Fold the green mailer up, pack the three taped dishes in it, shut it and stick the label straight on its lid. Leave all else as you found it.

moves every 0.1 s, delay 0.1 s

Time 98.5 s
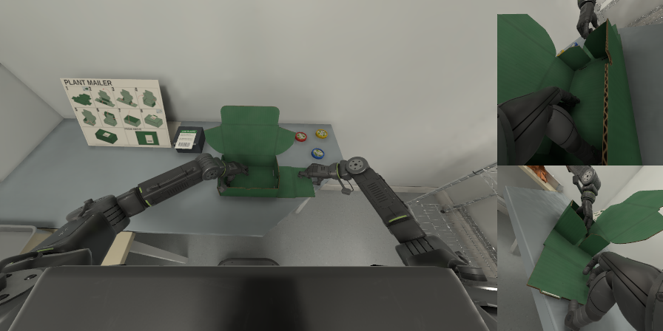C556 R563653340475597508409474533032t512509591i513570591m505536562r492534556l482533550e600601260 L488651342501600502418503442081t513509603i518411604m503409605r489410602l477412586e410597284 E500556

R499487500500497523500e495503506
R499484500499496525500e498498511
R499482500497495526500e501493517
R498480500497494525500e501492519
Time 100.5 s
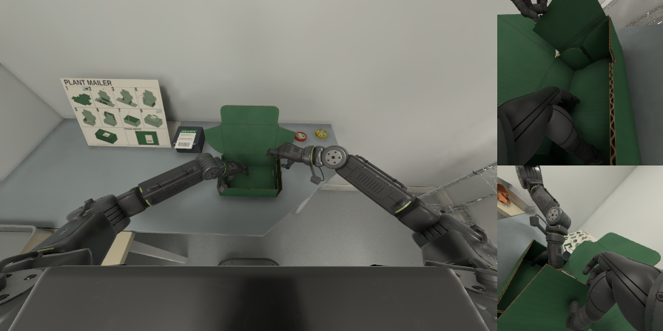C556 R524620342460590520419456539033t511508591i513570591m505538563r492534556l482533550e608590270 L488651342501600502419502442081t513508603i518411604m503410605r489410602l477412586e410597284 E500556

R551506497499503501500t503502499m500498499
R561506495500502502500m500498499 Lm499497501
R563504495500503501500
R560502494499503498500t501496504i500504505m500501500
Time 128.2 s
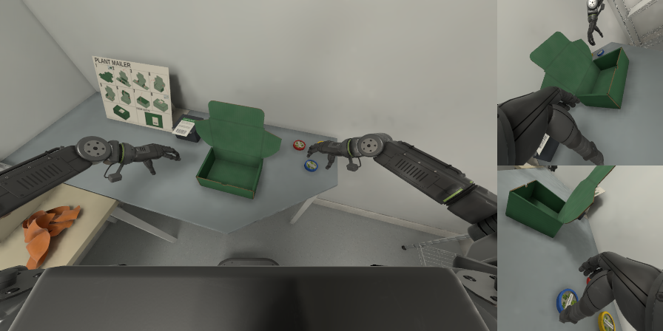C556 R570631353496600502428496569071t513498605i517581606m503581605r489581603l477580590e617574270 L425619338515598510417518447081t512510603i518411604m503410605r489410602l477412586e373561256 E500556

R501512521
hold
hold
hold
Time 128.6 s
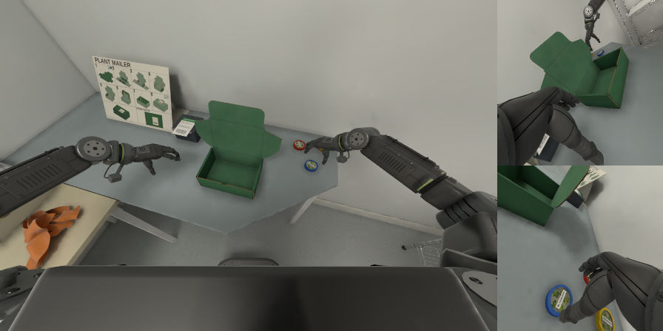C556 R570634358500600500430500572071t513498605i517581606m503581605r489581603l477580590e613577274 L425619337515598510417518447081t512510603i518411604m503410605r489410602l477412586e374561256 E500556

R500499500500500500500
hold
hold
R501514498
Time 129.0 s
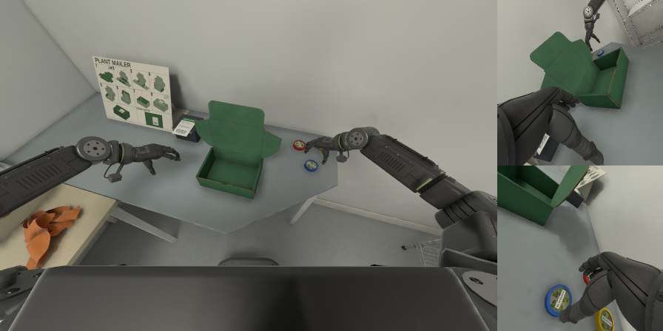C556 R570634358500600500430500572071t513498605i517581606m503581605r489581603l477580590e613577275 L425619337515598510417518447081t512510603i518411604m503410605r489410602l477412586e374561256 E500556

R502527498
R502536498
R502537498
R502533498
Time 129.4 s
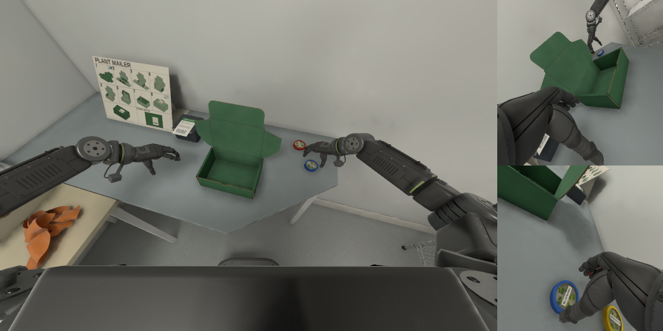C556 R571642358500600500430500572071t513498605i517581606m503581605r489581603l477580590e611579275 L425619338515598510417518447081t512510603i518411604m503410605r489410602l477412586e374561256 E500556

R501528498
R501518499
hold
hold
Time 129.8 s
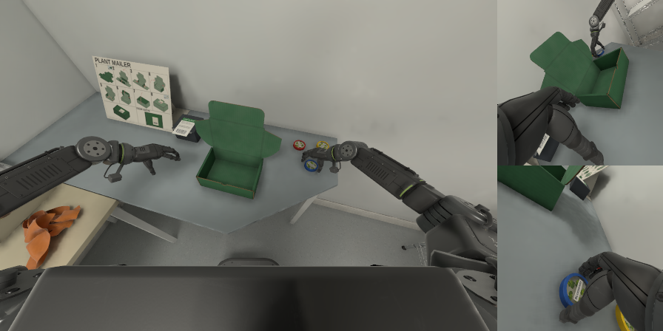C556 R571650358500600500430500572071t513498605i517581606m503581605r489581603l477580590e608584275 L425619337515598510417518447081t512510603i518411604m503410605r489410602l477412586e374561256 E500556

Rt500502500i500498500m500498500r500498500l500497501
Rt500504500i500496500m500496500r500496500l500495502
Rm500495500l500494502
Rt500504500i500496500m500495500r500496500l500495500
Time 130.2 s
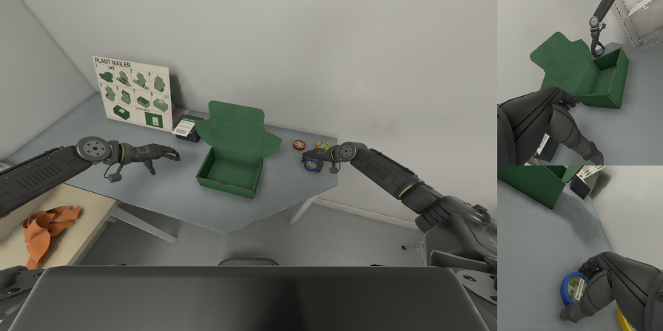C556 R571651358500600500430500572064t513501605i517578606m503578605r489578602l477575592e608584275 L425619337515598510417518447081t512510603i518411604m503410605r489410602l477412586e374561256 E500556

Rt500504500i500496500m500495500r500496500l500496500
Rm500495500r500496500l500496500
Rt500503500i500496500m500495500r500496500l500495500
Rt500503500i500496500m500495500r500496500
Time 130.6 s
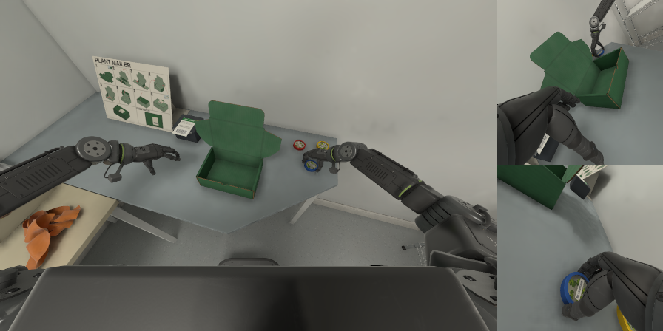C556 R571651358500600500430500572056t513505605i517573606m503572606r489573602l477569592e608584275 L425619337515598510417518447081t512510603i518411604m503410605r489410602l477412586e374561256 E500556

Rt500499500m500500499r500495500l500496500
Ri501496500m500501500r500495500l500496500
Ri501496500r500495500l500496500
Ri500501500m500499500r500497500l500503500
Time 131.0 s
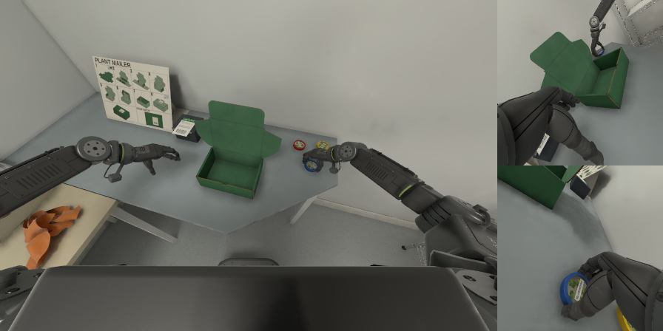C556 R571651358500600500430500572056t513503605i518570606m503572605r489567602l477563592e608584275 L425619337515598510417518447081t512510603i518411604m503410605r489410602l477412586e374561256 E500556

Rt500506500i499500500m500498500
Rt500509500i499498500m500497500
hold
Ri500495500m500497500r500499500
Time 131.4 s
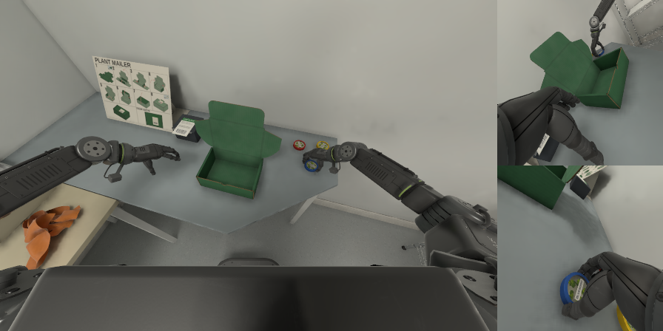C556 R571651358500600500430500572053t513505605i517570606m503571606r489566602l477567592e608584275 L425619337515598510417518447081t512510603i518411604m503410605r489410602l477412586e374561256 E500556

Rt500507500m500496500r500498499l500499500
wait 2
R500491499
R499480498e507489500
R498467497e512483499
R495459494500501500500
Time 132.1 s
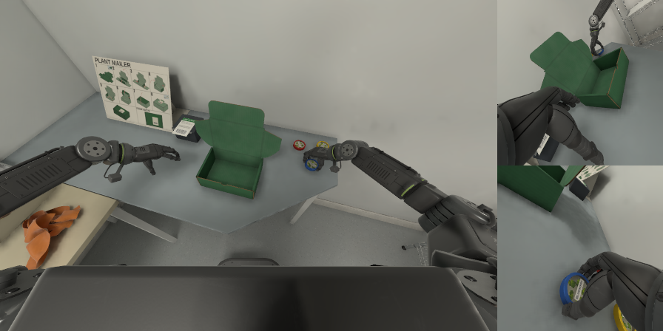C556 R571647358500600500430500572053t513505605i517570606m503571606r489566602l477567592e609583275 L425619337515598510417518447081t512510603i518411604m503410605r489410602l477412586e374561255 E500556

R485459485500502500500
R473465475500504500500
R461474464500505500500
R453480458500507501500
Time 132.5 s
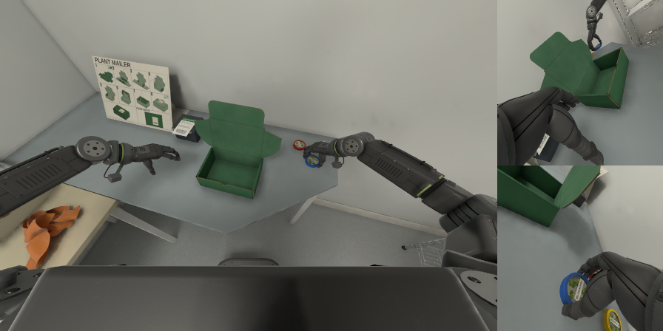C556 R564634352501600500433500574053t513505605i517570606m503571606r489566602l477567592e615576272 L425619337515598510417518447081t512510603i518411604m503410605r489410602l477412586e373561256 E500556

R449483455500507501500
R446485456500507501500
R445487461500507501500
R443488467500508501500t499508500m500497499
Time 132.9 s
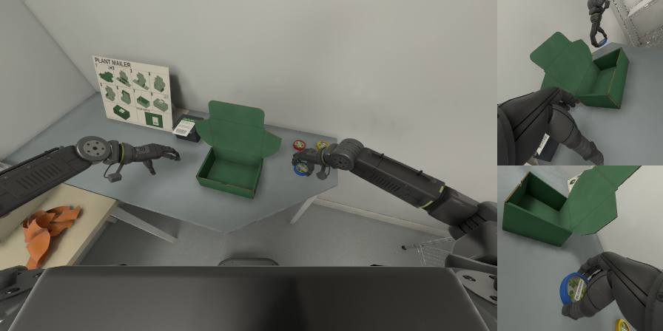C556 R549630340501600500438500578053t513505605i517570606m503571606r489565602l477567592e616576269 L425619338515598510417518447081t512510603i518411604m503410605r489410602l477412586e374561256 E500556

R441490475500508501500
R439491482500508501500
R437493490500507501500
R435494497500506500500
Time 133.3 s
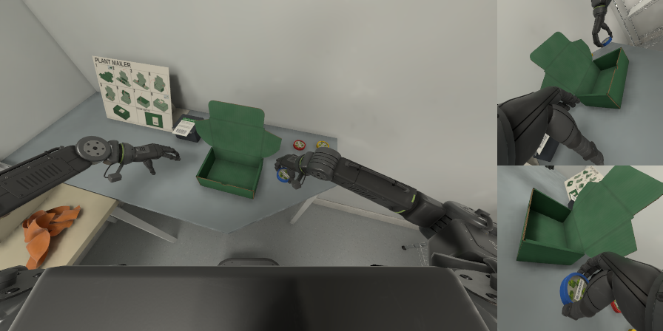C556 R528627332500600500446500584053t513505605i517570606m503571605r489566602l477567592e606587275 L425619338515598510417518447081t512510603i518411604m503410605r489410602l477412586e374561256 E500556

R433496504500506500500e442527536
R431497509500506500500e440514543
R430498512500506501500e441499548
R430498514500506500500e441486551
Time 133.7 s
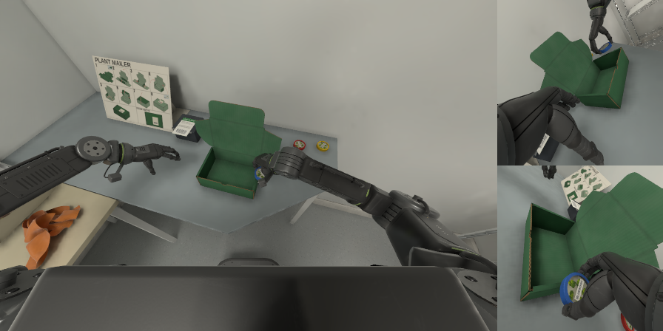C556 R509627334500600500451500587053t513505605i517570606m503571605r489566602l477567592e593594284 L425619338515598510417518447081t512510603i518411604m503410605r489410602l477412586e374561256 E500556

R431499515500506500500e441477550
R435502514501506500500e441474544
R450513511501505500500e452483528
R466525507e465496512
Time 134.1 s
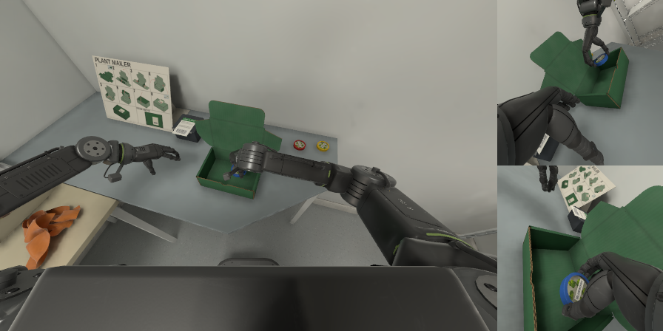C556 R488627339500600499457501590053t513505605i517570606m503571605r489566602l477567592e574589299 L426619337515598510417518447081t512510603i518411604m503410605r489410602l477412586e374561255 E500556

R483532504501502501500r500500501e479506500
R493531501
R499522500
hold
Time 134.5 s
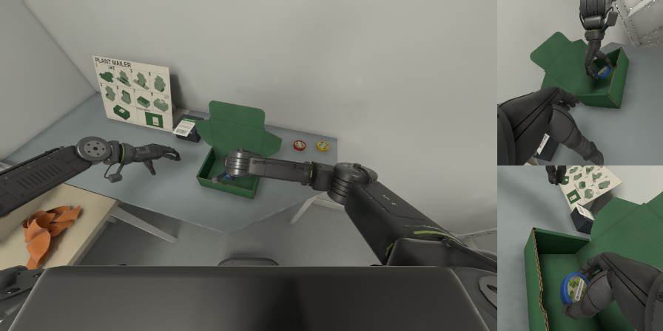C556 R481637340500600500459500591053t513505605i517570606m503571605r489566603l477567592e565589302 L426619337515598510417518447081t512510603i518411604m503410605r489410602l477412586e374561256 E500556

Rr501498500
hold
hold
hold
hold
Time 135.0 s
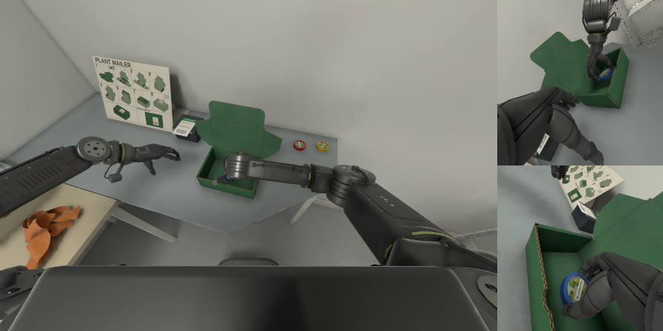C556 R481639341500600500459500591053t513505605i517570606m503571605r490566603l477567592e565590301 L426619337515598510417518447081t512510603i518411604m503410605r489410602l477412586e374561256 E500556

hold
R502499499
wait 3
R501509499
R501519499
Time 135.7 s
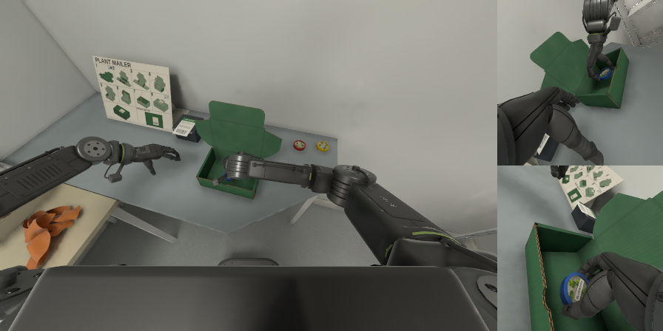C556 R481639341500600500459500591053t513505605i517570606m503571605r490566603l477567592e565590301 L426619337515598510417518447081t512510603i518411604m503410605r489410602l477412586e374561256 E500556

R501525499
R501525499
R501522499
R501518499t500506500i500497500m500498500r500499500
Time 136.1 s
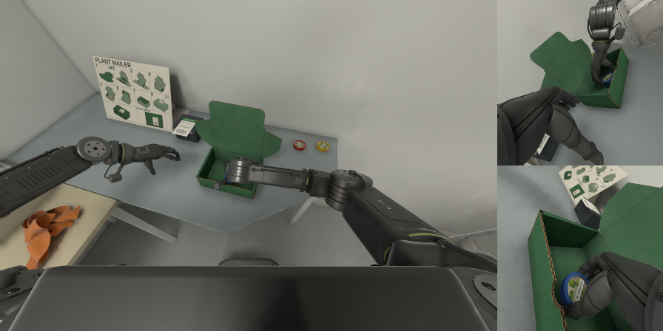C556 R481647340500600500459500591053t513505605i517570606m503571605r490566603l477567592e564593298 L426619337515598510417518447081t512510603i518411604m503410605r489410602l477412586e374561256 E500556

R501511499t500502500i500499500m500499500
Rt500499500i500501500m500501500r500501500l500501500
Rt500499500i500502500m500501500r500502500l500502500
Rt500498500i500502500m500502500r500503500l500503500
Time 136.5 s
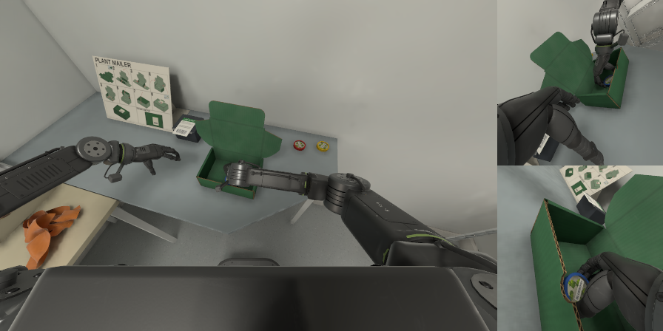C556 R481650341500600500459500591055t513504605i518571606m503571605r490566603l477567592e563594298 L426619337515598510417518447081t512510603i518411604m503410605r489410602l477412586e374561256 E500556

Rt500498500i500503500m500503500r500503500l500503500
Rt500495500i500507500m500507500r500507500l500506500
Rt500496500i500507500m500507500r500512499l500509498
hold
Rl500505498
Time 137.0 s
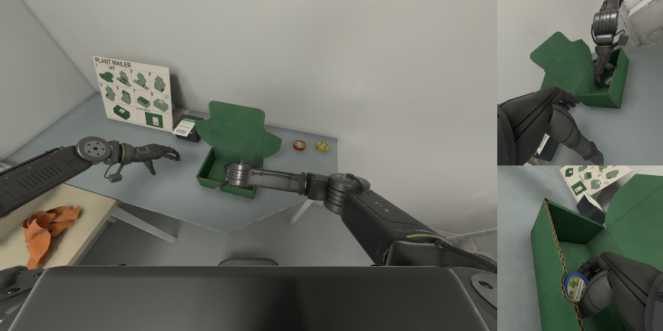C556 R481650340500600500459500591066t513499605i518578606m503578605r489574603l476575592e563594297 L426619337515598510417518447081t512510603i518411604m503410605r489410602l477412586e374561256 E500556

hold
hold
R501489499l500503499
R501477499
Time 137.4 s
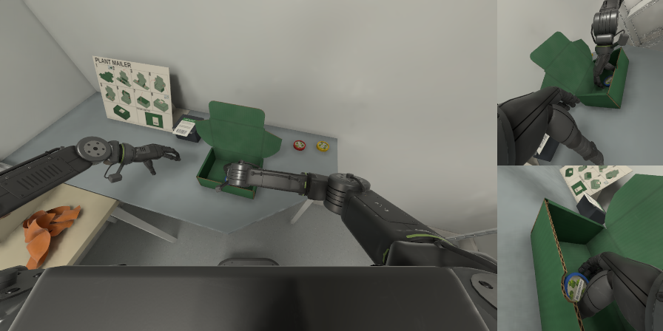C556 R481650340500600500459500591069t513498605i518579606m503580605r489580602l477579590e564594298 L426619337515598510417518447081t512510603i518411604m503410605r489410602l477412586e374561256 E500556

R501460499e505484512
R503449499t500499500i500502500m500501500r500501500l500502499e508479515
R512448496500499500500
R525455493500498500500
